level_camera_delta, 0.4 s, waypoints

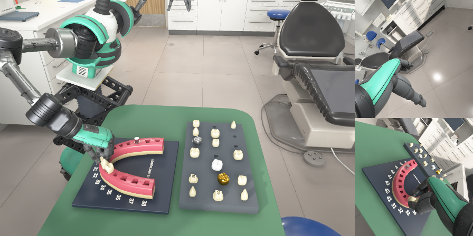R -216 512 569, 1 100 -1, 95 -1 32, 4, tips 15 32 124, 16 57 126, 7 45 63, -10 43 56, -22 42 50. L 7 307 1633, 0 100 -1, -99 0 11, 96, tips 15 12 123, 21 -106 124, 4 -106 125, -13 -107 122, -28 -104 102. Base. Camera 584, 0 55 84, 100 1 0

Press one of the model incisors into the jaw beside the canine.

R500496500501500501496t501518494i503482493m500499501r500500500l501500501 L501499497500500500500 B500500500
